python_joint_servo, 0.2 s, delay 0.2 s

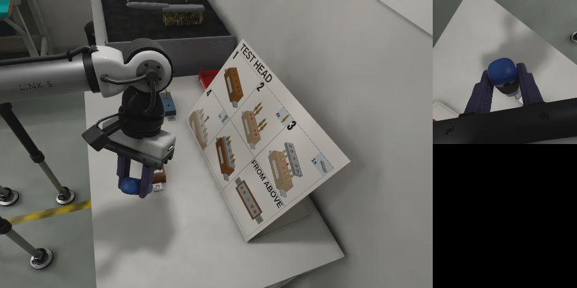R joints 76 108 -87 92 90 -105 -52, 682 -331 177, -13 -35 -93, -91 40 -2, 32. Torso joints 616. Camera 764 -583 617, 13 63 -77, 99 -5 13
arm.servo_j([1.325, 1.884, -1.520, 1.599, 1.575, -1.836, -0.910])
arm.gripper.move(0.032)
torso.move(0.616)

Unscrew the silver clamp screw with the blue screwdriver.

arm.servo_j([1.283, 1.960, -1.638, 1.744, 1.340, -1.798, -1.065])
arm.gripper.move(0.000)
torso.move(0.617)
